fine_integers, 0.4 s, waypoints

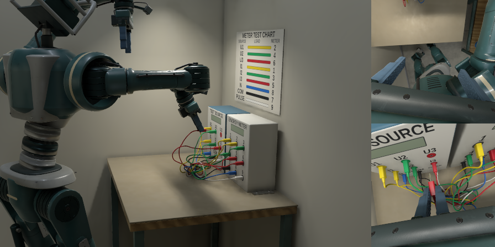R 566 -230 185, 39 -25 -88, -56 -83 -1, 11. L 257 -132 507, -8 -12 -99, -76 -63 14, 110. Base. Camera -770 -1243 520, 76 62 -19, 63 -77 1
56590,-22979,18475,28003,-8526,6980,1076,25664,-13199,50674,27167,-12666,-254,11000,0,0,0

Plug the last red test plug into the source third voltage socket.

58934,-25901,16417,27864,-8826,6974,0,25657,-13173,50686,27165,-12665,-256,11000,1,-2,-1
